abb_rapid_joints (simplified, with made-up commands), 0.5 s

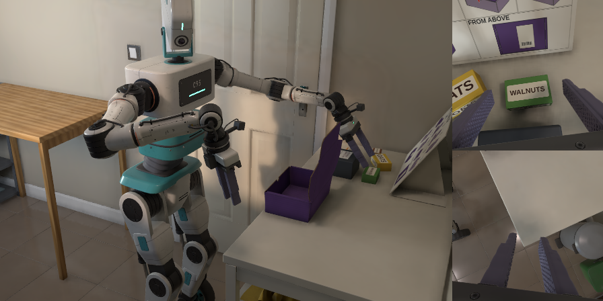R joints 81 66 -69 100 94 -90 -28, 483 -322 1022, 14 20 -97, 87 -49 2, 35. L joints 60 47 -56 76 50 -63 30, 685 375 925, 58 5 -81, 9 -100 0, 107. Torso joints 395. Base. Camera 1112 -1402 1694, -47 79 -39, 86 52 0
T_ROB_R: MoveAbsJ [81.1,66.1,-69.0,99.9,94.2,-90.1,-27.5], v10, fine, tool0;
T_ROB_R: g_MoveTo 35.0;
T_ROB_L: MoveAbsJ [59.6,46.6,-55.6,75.5,50.4,-63.5,30.0], v10, fine, tool0;
T_ROB_L: g_MoveTo 107.2;
Set_torso [394.6];
Set_base [0.0,0.0,0.0];

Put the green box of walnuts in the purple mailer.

T_ROB_R: MoveAbsJ [81.2,66.2,-69.0,100.0,94.2,-90.1,-27.5], v10, fine, tool0;
T_ROB_L: MoveAbsJ [58.2,42.2,-58.5,65.2,50.0,-55.1,27.2], v150, fine, tool0;
